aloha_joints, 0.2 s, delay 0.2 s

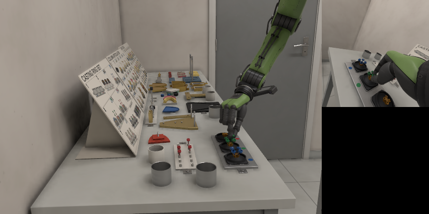R joints -43 29 97 8 34, 269 -286 56, 38 16 -91, 92 -1 38, 0, tips 15 37 125, 16 57 126, 7 44 65, -10 42 59. Torso joints 928. Base. Camera 985 229 406, -61 -74 -28, -76 65 -4
[-0.751, 0.501, 1.690, 0.139, 0.597, 0.00, 0.015, 0.037, 0.125, 0.016, 0.057, 0.126, 0.007, 0.044, 0.065, -0.010, 0.042, 0.059, 0.928, 0.000, 0.000, 0.000]

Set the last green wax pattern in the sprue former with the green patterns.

[-0.741, 0.489, 1.677, 0.140, 0.591, 0.00, 0.016, 0.047, 0.122, 0.017, 0.049, 0.124, 0.007, 0.044, 0.065, -0.010, 0.041, 0.059, 0.928, 0.000, 0.000, 0.000]
